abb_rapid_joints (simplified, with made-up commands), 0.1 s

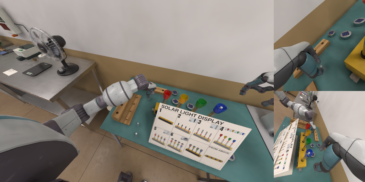R joints 93 81 -68 111 111 -67 -35, 582 -384 363, 0 0 -100, 48 88 0, 37, tips 21 19 153, 21 97 154, 9 55 92. L joints 46 33 -42 108 28 -73 28, 681 99 57, 0 0 -100, -95 32 0, 10, tips 21 -36 153, 23 -78 154, 9 -55 92. Torso joints 521. Base. Camera 158 28 692, 62 23 -75, 35 -94 0
T_ROB_R: MoveAbsJ [93.0,81.3,-67.9,111.0,111.3,-67.1,-34.8], v10, fine, tool0;
T_ROB_R: g_MoveTo 36.5;
T_ROB_R: Set_thumb [21.4,19.0,153.0];
T_ROB_R: Set_index [21.4,97.4,154.3];
T_ROB_R: Set_middle [8.8,54.5,92.4];
T_ROB_L: MoveAbsJ [46.3,33.3,-42.0,108.4,28.0,-73.1,28.1], v10, fine, tool0;
T_ROB_L: g_MoveTo 9.8;
T_ROB_L: Set_thumb [21.5,-36.1,152.9];
T_ROB_L: Set_index [23.5,-78.0,154.2];
T_ROB_L: Set_middle [8.5,-54.6,92.4];
Set_torso [520.6];
Set_base [0.0,0.0,0.0];

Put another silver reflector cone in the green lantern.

T_ROB_R: MoveAbsJ [93.1,81.3,-67.8,111.0,111.4,-67.1,-34.8], v10, fine, tool0;
T_ROB_R: Set_index [21.3,97.3,154.2];
T_ROB_R: Set_middle [8.8,54.5,92.5];
T_ROB_L: MoveAbsJ [45.6,33.6,-42.5,107.7,27.3,-71.4,28.3], v150, fine, tool0;
T_ROB_L: g_MoveTo 8.1;
T_ROB_L: Set_thumb [21.5,-39.1,152.9];
T_ROB_L: Set_index [23.5,-77.0,154.2];
T_ROB_L: Set_middle [8.5,-53.6,92.4];
Set_base [0.1,0.0,0.0];
